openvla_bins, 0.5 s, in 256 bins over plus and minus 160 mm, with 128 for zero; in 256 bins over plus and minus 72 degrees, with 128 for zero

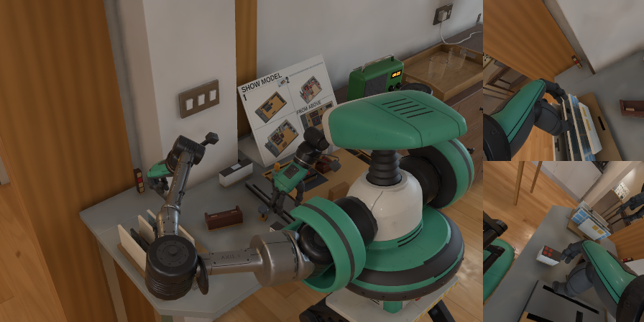R 138 136 1454, 2 80 60, -83 35 -43, 48, tips 15 15 124, 23 79 125, 6 78 125, -10 41 66, -21 40 59. L -192 85 1348, 2 81 59, 76 37 -53, 42, tips 15 -18 124, 24 -75 125, 6 -75 125, -10 -40 66, -21 -39 60. Base. Camera 1070, -1 -80 -59

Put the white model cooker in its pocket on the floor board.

112 151 106 128 116 120 129 128 128 128 128 128 128 128 128 128 128 128 128 128 128 128 128 128 128 128 128 128 111 128 128 128 128 128 128 128 128 128 128 128 128 128 128 128 128 128 128
